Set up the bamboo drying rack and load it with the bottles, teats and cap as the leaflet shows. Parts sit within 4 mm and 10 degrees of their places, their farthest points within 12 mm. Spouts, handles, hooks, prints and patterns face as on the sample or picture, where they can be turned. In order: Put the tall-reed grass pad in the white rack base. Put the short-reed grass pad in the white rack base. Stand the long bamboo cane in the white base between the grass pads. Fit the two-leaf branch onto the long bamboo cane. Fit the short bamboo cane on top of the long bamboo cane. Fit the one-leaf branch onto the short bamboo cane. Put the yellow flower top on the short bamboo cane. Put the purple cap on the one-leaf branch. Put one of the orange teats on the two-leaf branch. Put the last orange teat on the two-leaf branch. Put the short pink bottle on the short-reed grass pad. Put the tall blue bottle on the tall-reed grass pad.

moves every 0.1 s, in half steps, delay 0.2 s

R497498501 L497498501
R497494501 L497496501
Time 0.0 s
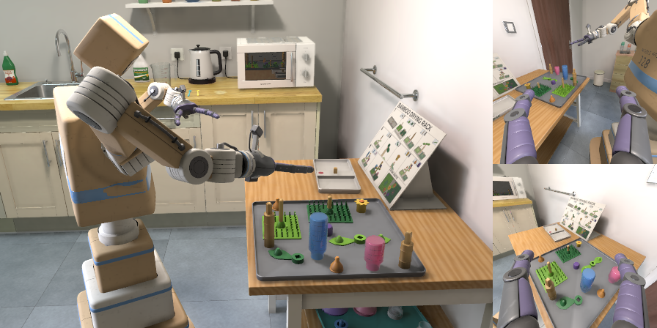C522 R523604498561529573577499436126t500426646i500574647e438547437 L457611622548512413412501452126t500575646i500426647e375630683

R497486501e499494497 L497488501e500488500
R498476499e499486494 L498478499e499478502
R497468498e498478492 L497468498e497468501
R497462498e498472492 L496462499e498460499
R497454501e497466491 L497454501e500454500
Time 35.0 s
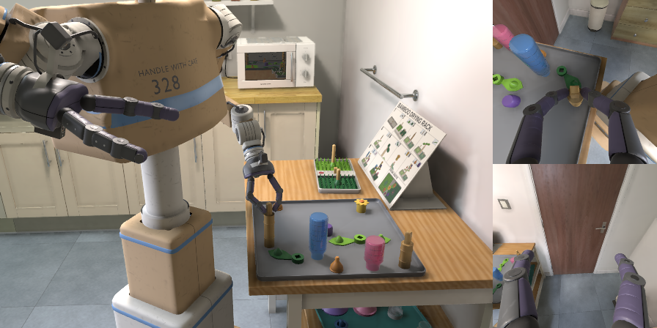C522 R475539369595529493493499400126t500426646i500574647e368489402 L515647522523574437406500467015t500516646i500484647e461583606

Lt500496498i500507497
Lt500488494i500520490
Lt500480489i500531482
L502498504t500478488i500532481
L504498505t500478488
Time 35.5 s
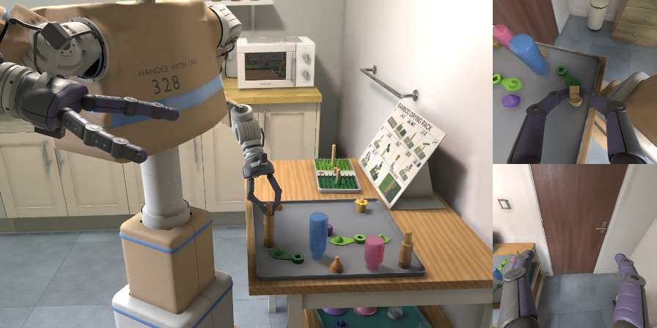C522 R475539369595529493493499400126t500426646i500574647e368489402 L515647522523574437406500467008t500513646i500488646e461583606

hold
Lt500479489
hold
hold
L511490512500498500500
L525480524500496500500
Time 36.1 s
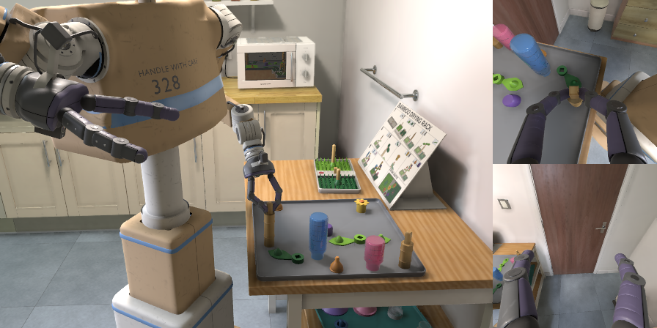C522 R475539369595529493493499400126t500426646i500574647e368489402 L515647522523574437406500466007t500512645i500488646e461583606

L547478542499492502500
L564480559499490502500
L576480569498488499500
L576480574498484499500
L575480578500482500500
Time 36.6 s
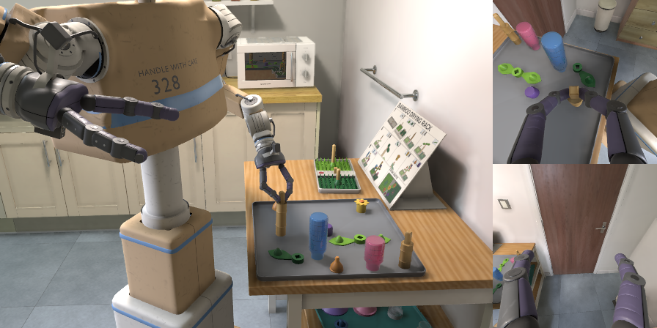C522 R475539369595529493493499400126t500426646i500574647e368489402 L526643532526574438408500461007t500512645i500488646e468580613

L570478578500482500500
L567476580500480500500
L563474582500478500500
L560474582501478498500
L558472586501476498500
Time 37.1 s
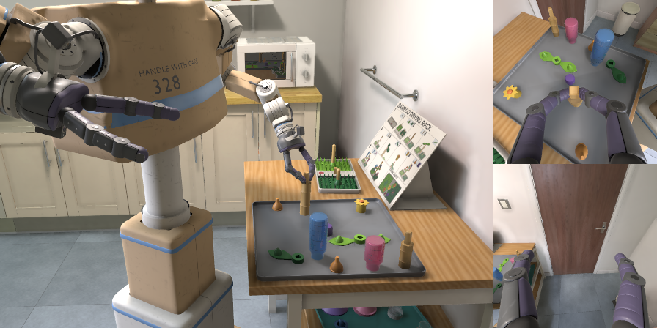C522 R475539369595529493493499400126t500426646i500574647e368489402 L546637553536574443416499446007t500512645i500488646e477571622

L554472588500474500500
L553470590500474500500
L549470592501474498500e495492504
L546470592501472498500e491512492
L540472593500470500500e494514491
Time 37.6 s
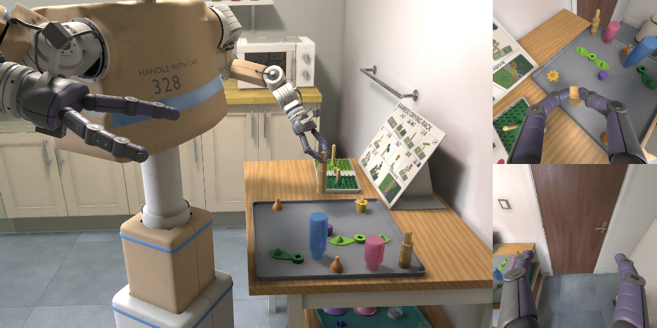C522 R475539369595529493493499400126t500426646i500574647e368489402 L562630576548574453430499428007t500512645i500488646e478564627

L538474597502470501500e502506497
L535480597502470501500e506510495
L534484599500468500500e508508496
L532490602500466500500
L530496601503468499500
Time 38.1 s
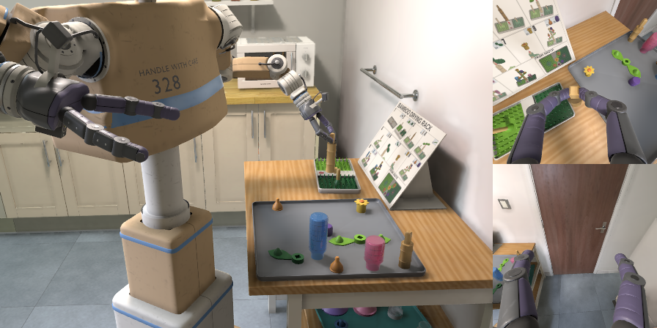C522 R475539369595529493493499400126t500426646i500574647e368489402 L573624602559574467452499412007t500511645i500488646e478566626

L527508601503468499500
L524520596502470501500
L524536592502470501500
L522546578503474499500
L515544552503482499500
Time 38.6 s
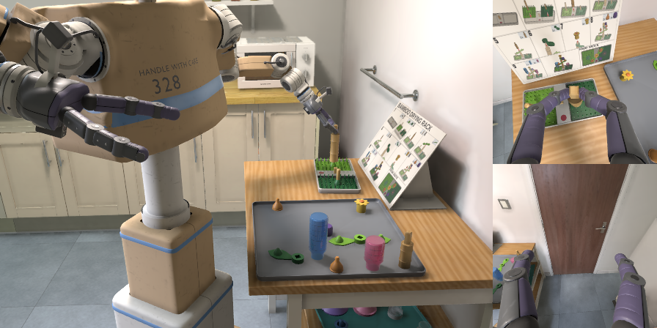C522 R475539369595529493493499400126t500426646i500574647e368489402 L580625627565574483476498403007t500511645i500488646e483566626

L510536528503488499500
L505520511
L502504501500498500500
L498498499
hold
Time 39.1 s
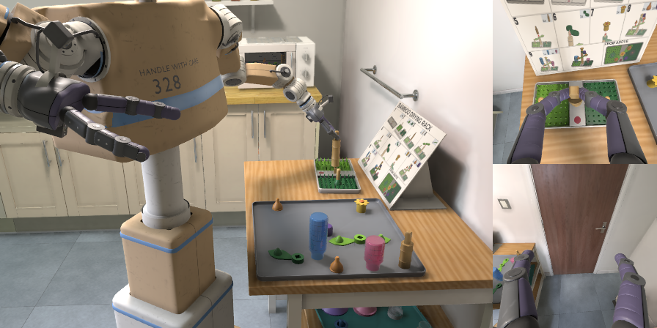C522 R475539369595529493493499400126t500426646i500574647e368489402 L584636640567574494491499400007t500511645i500488646e489569624

L498498499
L501502496503496499500
L503508492503494499500
L503516495503496499500
L499522497
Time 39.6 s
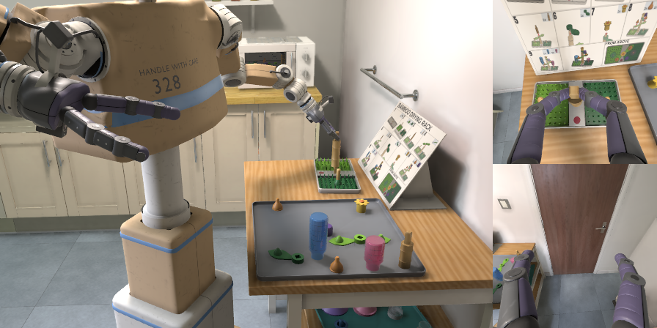C522 R475539369595529493493499400126t500426646i500574647e368489402 L584636640567574495493500400007t500511645i500488646e489570624

L497524501
L496524499
L496528499
L497530501
L497528501
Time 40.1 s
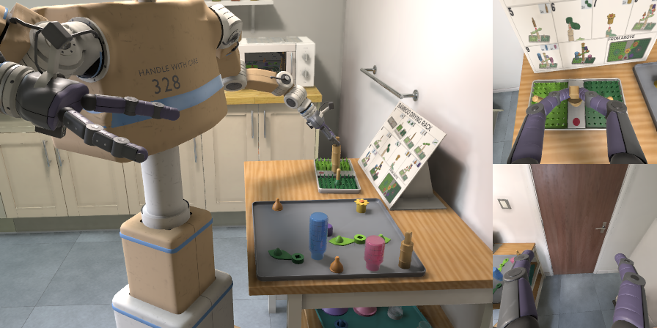C522 R475539369595529493493499400126t500426646i500574647e368489402 L585642639567574496494501400006t500511645i500488646e490572622

L496526499
L494526501
L494524501
L494516501
L497508501
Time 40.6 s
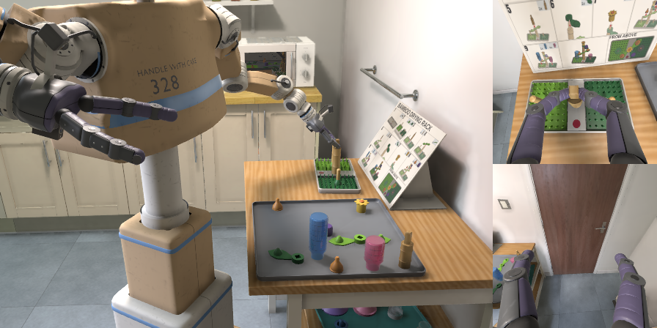C522 R474539368595529493493499400126t500426646i500574647e368489402 L585644639568573497494501400006t500511645i500488645e491574620

L497504501
L497498501
hold
hold
hold
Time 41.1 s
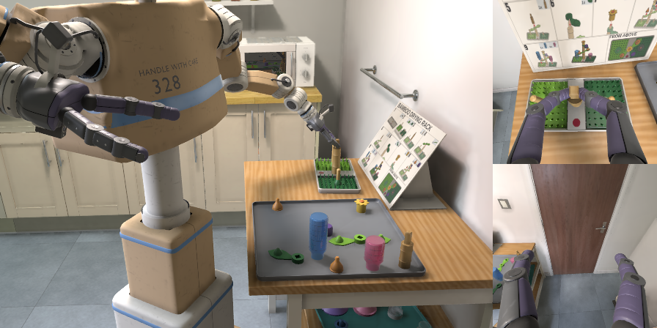C522 R475539369595529493493499400126t500426646i500574647e368489402 L585644639567574497494501400006t500511645i500488646e490573621

Lt500489495i500517492
Lt500501500i500501500
Lt500502500i500498500
Lt500504500i500496500
Lt500506500i500494500
Lt500507500i500493500
Lt500505501i500495501
hold
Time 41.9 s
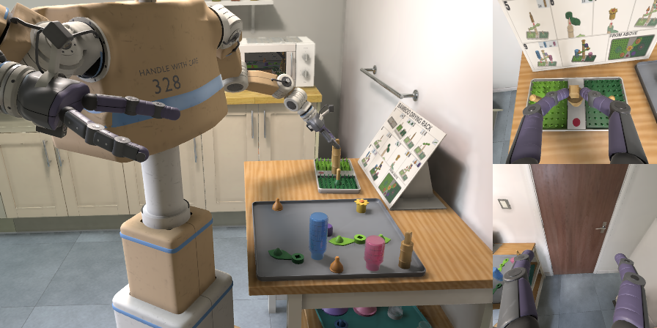C522 R475539369595529493493499400126t500426646i500574647e368489402 L585644639567574497494501400018t500517645i500483646e491573621

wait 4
L498496499
L498496496
hold
hold
hold
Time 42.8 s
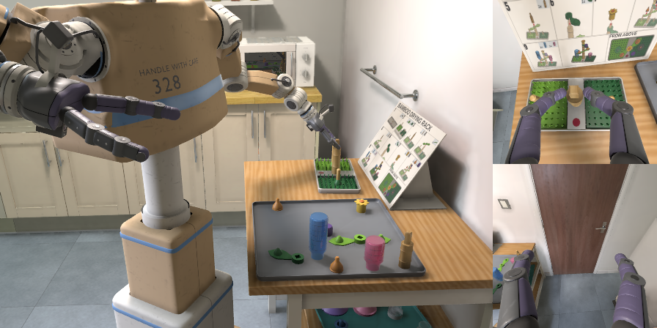C522 R475539369595529493493499400126t500426646i500574647e368489402 L585644639567574497494501400025t500521646i500479647e490573621

L486484503e485488511
L473476501500504500500
L461482478500512500500
L456496451498520499500
L468510422498524499500
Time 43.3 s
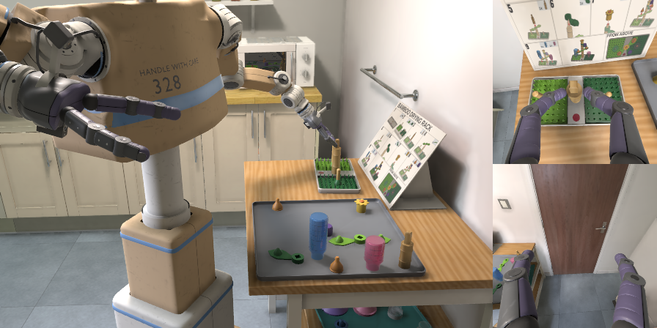C522 R475539369595529493493499400126t500426646i500574647e368489402 L582641639567575496493501400025t500521646i500479647e487571623

L485518405499524497500t500506500i500495500
L499522400499522497500t500513500i500488500
L504522399498522499500
L507520398498522499500t500507500
L507520398498520496500
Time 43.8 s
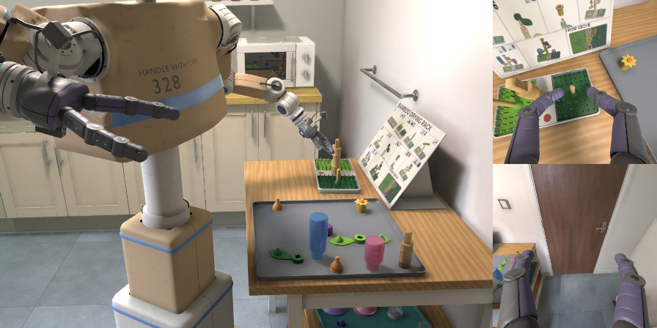C522 R475539369595529493493499400126t500426646i500574647e368489402 L576645616565573481471501404040t500529646i500472647e479575619

L507520398498520496500
L506520395497520498500
L507518398497520498500e519522476
L505520401498518499500e520522475
L504520399499520497500e520524470
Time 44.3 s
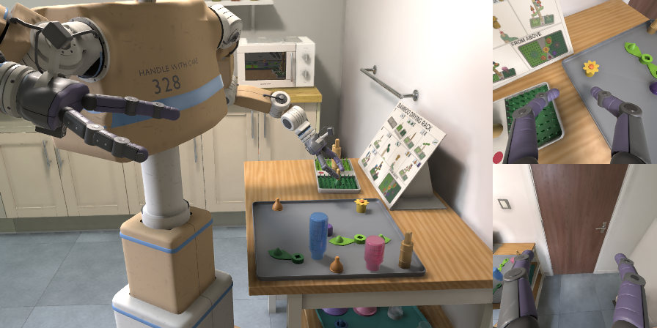C522 R475539369595529493493499400126t500426646i500574647e368489402 L578651587562572468454500411050t500533646i500467647e481583612

L504518399498520496500
L504518399497520498500
L503520397497520498500
L500522398495520497500
L496522400495522497500
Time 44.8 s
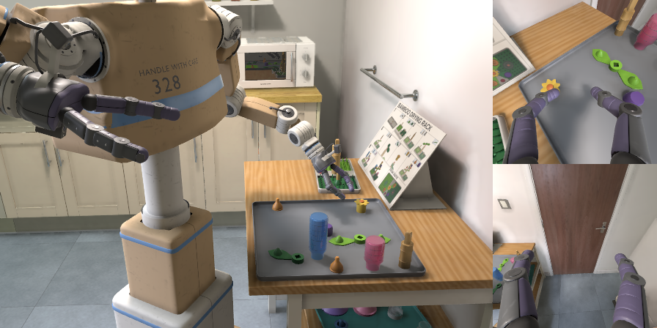C522 R475539369595529493493499400126t500426646i500574647e368489402 L579657560557570457439501421050t500533646i500467647e487589603

L494522403497522498500
L491522411497520498500
L493520432497518498500
L498516457497514498500
L501508481
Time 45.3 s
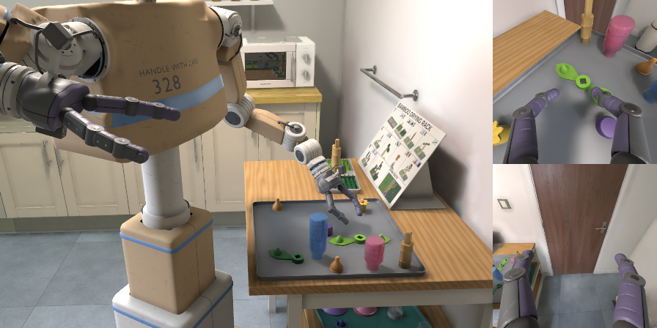C522 R475539369595529493493499400126t500426646i500574647e368489402 L577663533550567444425500434050t500533646i500467647e494595592

hold
hold
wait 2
L499498502
hold
L498498503
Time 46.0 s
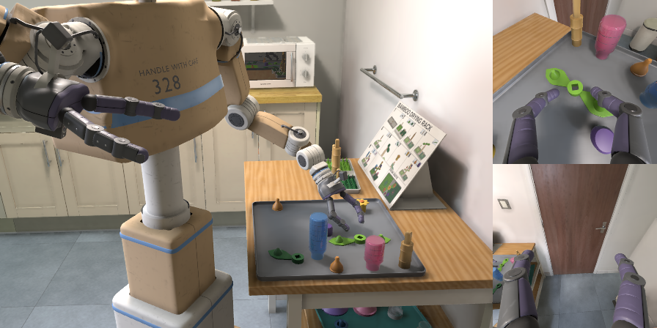C522 R475539369595529493493499400126t500426646i500574647e368489402 L577665529547566441422500437050t500533646i500467647e497596589

hold
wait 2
L505510496
L511522488
L513528485
L512528486501502498500t500495500i500505500
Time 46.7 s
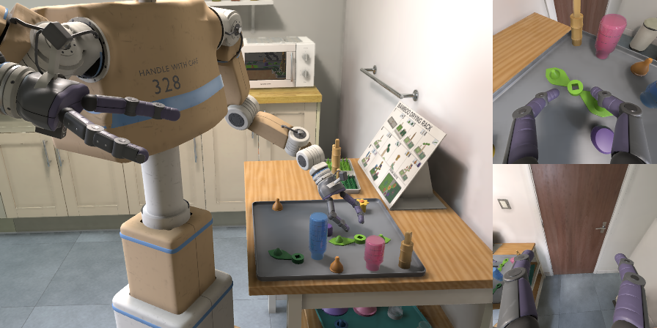C522 R475539369595529493493499400126t500426646i500574647e368489402 L578666529547566441422500437050t500533646i500467647e497596588

L511524488
L508520488t500495500i500506500
L503510495t500495500i500506500
Lt500495500i500506500
Lt500495500i500506500
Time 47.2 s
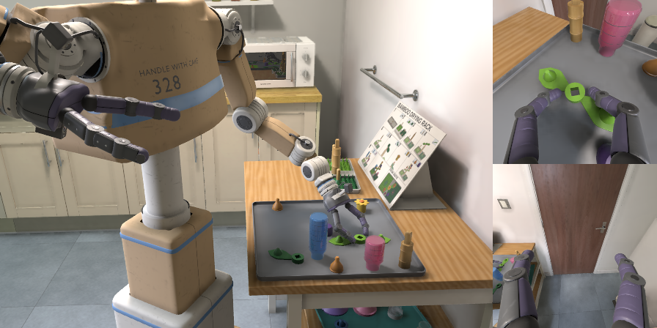C522 R475539369595529493493499400126t500426646i500574647e368489402 L581673525547565441422501438041t500529646i500471647e504596581

Lt500495500i500506500
Lt500495500i500502500
Lt500492497i500512496
Lt500485494i500524490
Lt500479491i500533484
L499496502500498500500
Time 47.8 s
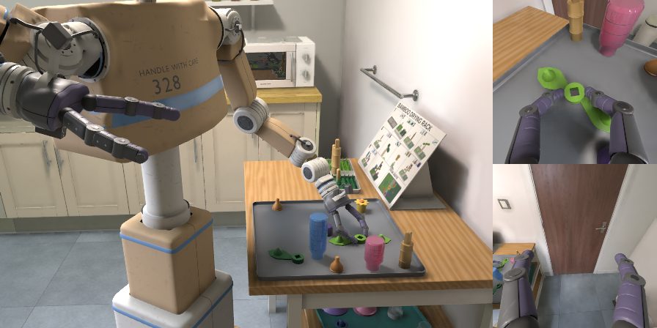C522 R475539369595529493493499400126t500426646i500574647e368489402 L581674525547566441422501438029t500523647i500477647e504596581

L499492502500494500500t500479491i500532485
L501488503498488499500
L503480507498478499500
L506474512500470500500
L509472518500464500500
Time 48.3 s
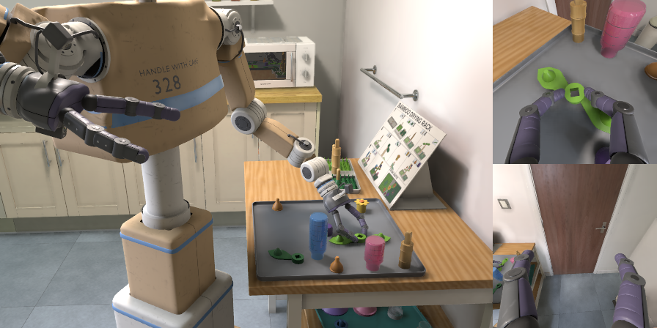C522 R475539369595529493493499400126t500426646i500574647e368489402 L581673525550565443425501434026t500521646i500478646e501597581

L513472523500460500500
L517470531500460500500
L519470535500462500500
L521470544500460500500e478504482
L523470547500460500500
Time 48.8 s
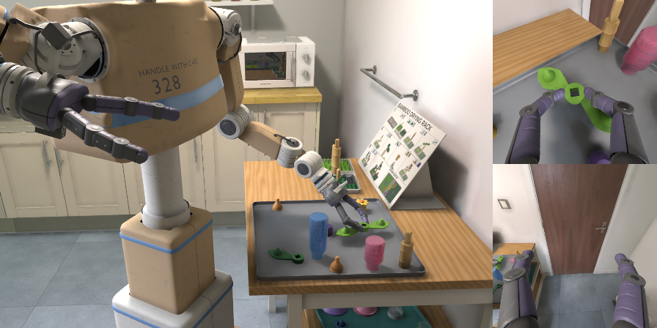C522 R475539369595529493493499400126t500426646i500574647e368489402 L585666530565566462450500414026t500521645i500478646e490600577

L524468553501460498500
L525468559501462498500
L525466566501462498500
L526464569500460500500
L524464575500460500500
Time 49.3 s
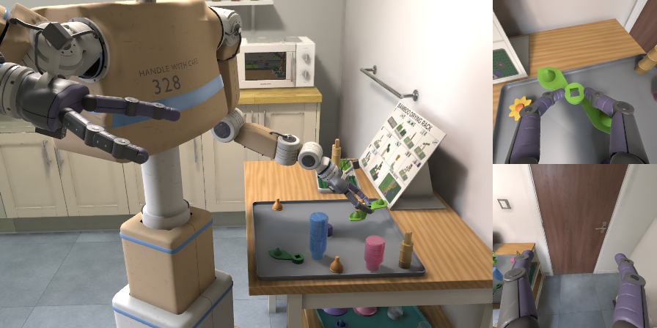C522 R475539369595529493493499400126t500426646i500574647e368489402 L592658544574566488484500401026t500521645i500478646e486601571

L524462582500460500500
L523462586501462498500e527498496
L521462590501462498500e532498500
L516460596500460500500e536496501
L512460598502460501500e539496503
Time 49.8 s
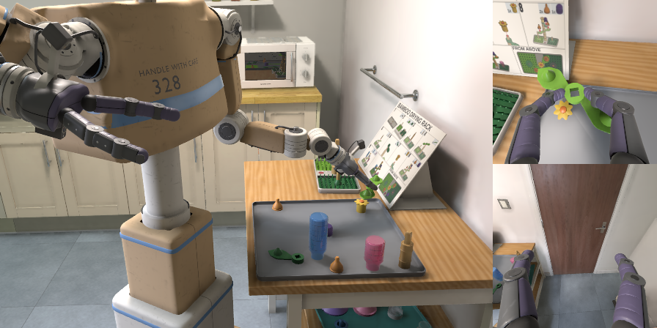C522 R475539369595529493493499400126t500426646i500574647e368489402 L598649565574566515519500402026t500521645i500478646e490601568

L510460602502460501500e542494507
L505462605500460500500e544492511
L498464605500462500500e543488515
L491466608502462501500e542486519
L486470605502462501500e542486519
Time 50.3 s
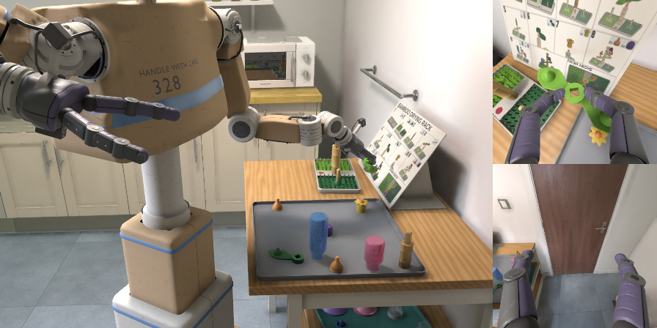C522 R475539369595529493493499400126t500426646i500574647e368489402 L601638592564566540553500415026t500521645i500478646e500599569

L480472603500460500500e541484521
L474478598502460501500
L467482594502460501500
L461490585500460500500
L460498572500460500500
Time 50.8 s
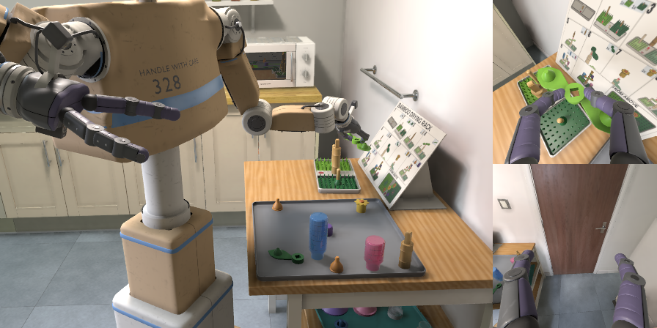C522 R475539369595529493493499400126t500426646i500574647e368489402 L597631620546566560579500439026t500521645i500478646e510596575

L462504559502462501500
L467508541502466501500
L477510523500472500500
L488508506500482500500
L494504501500490500500
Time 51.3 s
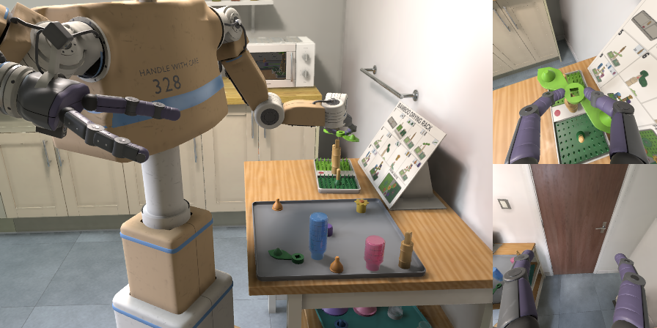C522 R475539369595529493493499400126t500426646i500574647e368489402 L587631638522566572595500470026t500521645i500478646e518591577

hold
hold
L500506500
L503516499500498500500
L501524498
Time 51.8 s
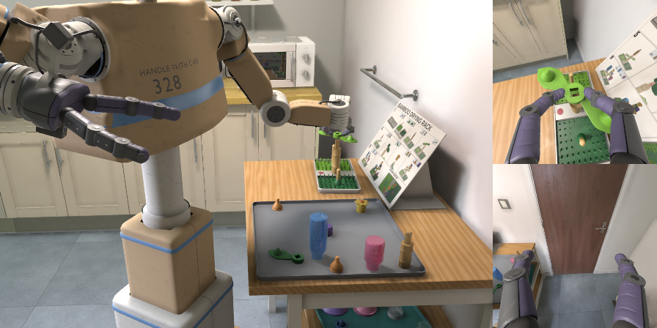C522 R475539369595529493493499400126t500426646i500574647e368489402 L585633639516566573598500479026t500521645i500478646e522590575

L500526500
L497526501e498502503
L497524501
L499522502
L499520502
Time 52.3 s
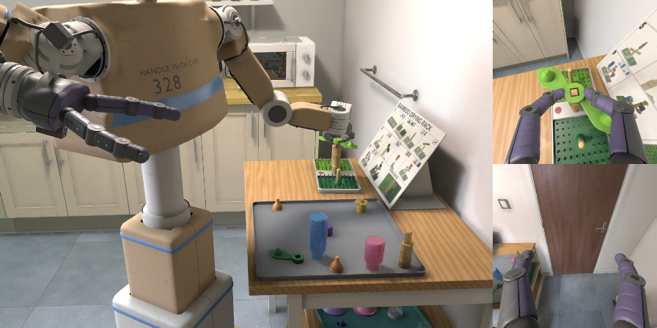C522 R475539369595529493493499400126t500426646i500574647e368489402 L586639638515566574598500480026t500521645i500478646e522590574

L497512501
hold
hold
hold
Lt500489496i500517494
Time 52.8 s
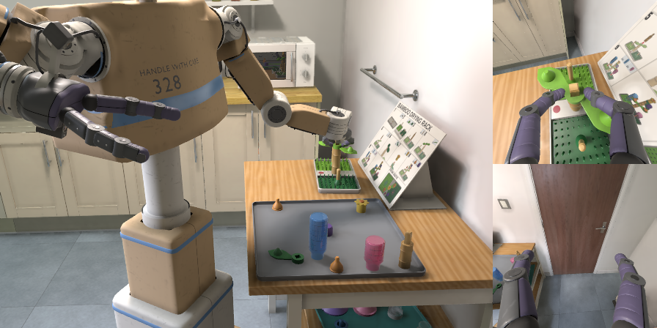C522 R475539369595529493493499400126t500426646i500574647e368489402 L586644638515566574598500480026t500521645i500478646e522590574

Lt500501500i500501500
Lt500502500i500498500
Lt500504500i500496500
Lt500506500i500494500
Lt500506500i500494500
Lt500503500i500496500
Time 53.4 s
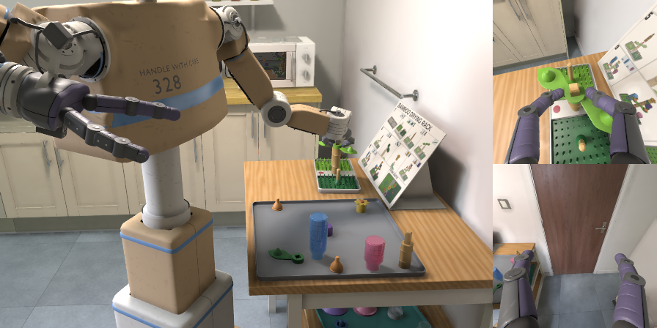C522 R475539369595529493493499400126t500426646i500574647e368489402 L586644638515566574598500480032t500524646i500476646e522590574

Lt500501500
hold
hold
L499482494500506500500
L500468483500512500500
L502464465503522499500
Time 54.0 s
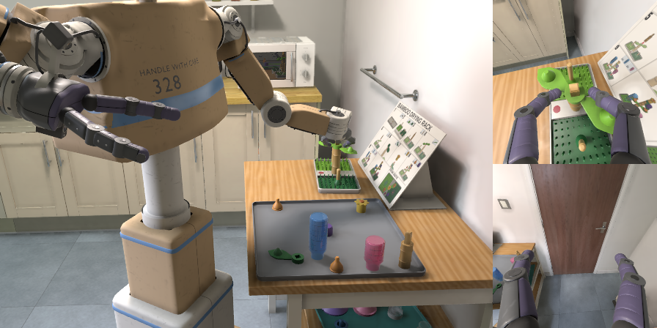C522 R475539369595529493493499400126t500426646i500574647e368489402 L586643638515566574598500479042t500530646i500471647e522590574

L506468448506530499500
L510476436506536499500
L514488434505536496500t500496500i500505500
L516496431505538496500e447520500
L515500428505538496500t500496500i500505500e448516501
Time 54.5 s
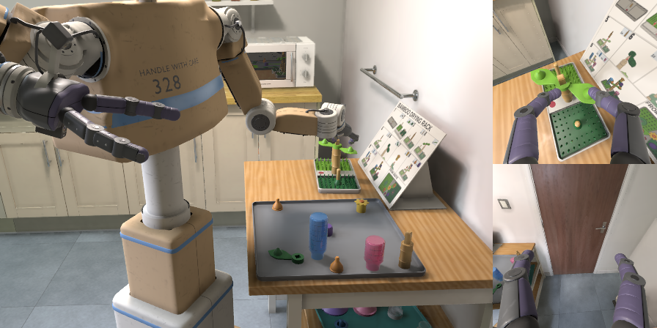C522 R475539369595529493493499400126t500426646i500574647e368489402 L588636625534563569590501455042t500529646i500471647e511595573

L515504425505538496500i500504499e452512499
L516506424502538497500t500491498i500513496e454510500
L514508420502538497500t500497499i500505499e457508502
L515508418502538497500t500492498i500512497
L516510414499540497500t500504501i500494502
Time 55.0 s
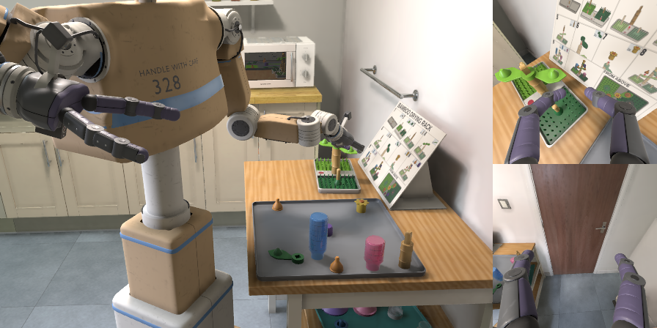C522 R475539369595529493493499400126t500426646i500574647e368489402 L593637604558560556569501428023t500521645i500481645e498599573

L514512413499540497500
L511510413499540497500t500505502
L512510411498540499500i500496501
L512510409499540502500e490500510
L510510407499538502500e499498509
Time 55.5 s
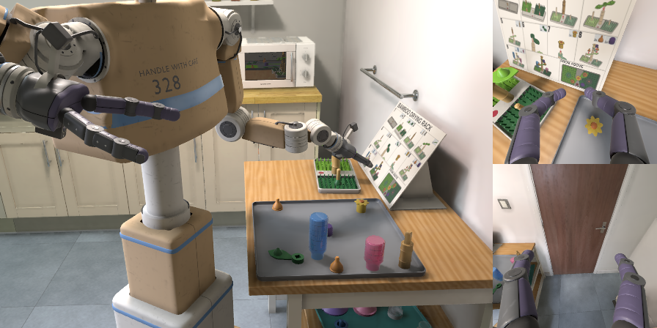C522 R475539369595529493493499400126t500426646i500574647e368489402 L597640580575558532539500408029t500524646i500478646e490600573

L510508405498540503500
L508506404498540503500
L506506402498540503500
L504504403498538506500
L503504400500538507500
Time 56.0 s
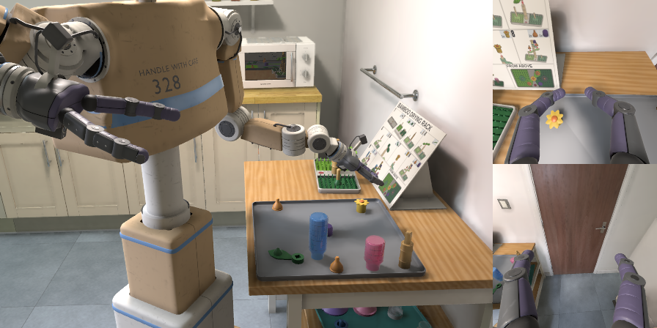C522 R475539369595529493493499400126t500426646i500574647e368489402 L600642555580560506508501400030t500524646i500477646e490600573

L503502400500538507500e533498491
L500502401499538509500e537496489
L498500401500538510500e541494479
L496498400502538511500
L495496402504538512500
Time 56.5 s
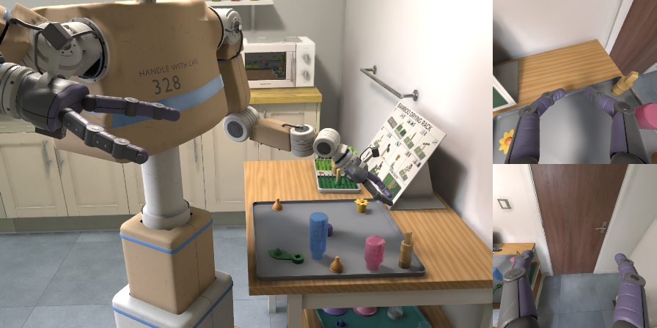C522 R475539369595529493493499400126t500426646i500574647e368489402 L600644525572565477470500405030t500524646i500477646e497600570

L493498408505536513500
L496500422505534511500
L500502444504528508500
L503504471502518504500
L504502488501510503500
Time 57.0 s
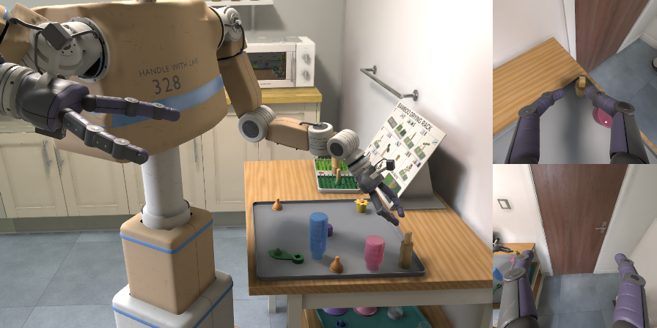C522 R475539369595529493493499400126t500426646i500574647e368489402 L598644501557573461443500418030t500524646i500477646e508597561

hold
hold
hold
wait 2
L499498504
hold
